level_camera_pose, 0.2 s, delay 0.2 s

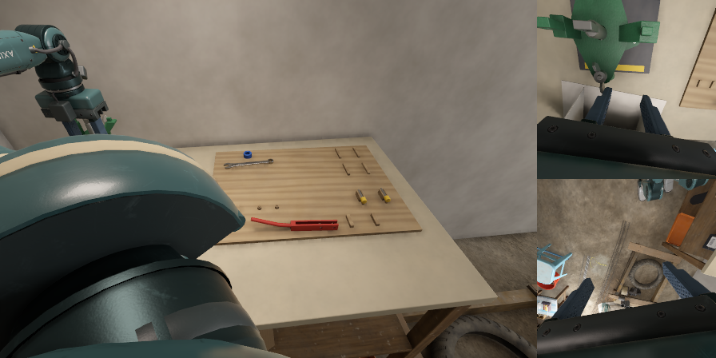R 489 188 -205, 0 100 0, -58 0 81, 110. L -407 326 518, 0 100 0, 100 0 -5, 46. Base. Head 54 40. Camera 556, 0 64 77, 100 0 0
R622547199500600500442500581110 L398582380500600500600500495046 B500500500 E500500

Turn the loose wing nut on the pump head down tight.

L390582386500600500600500495046
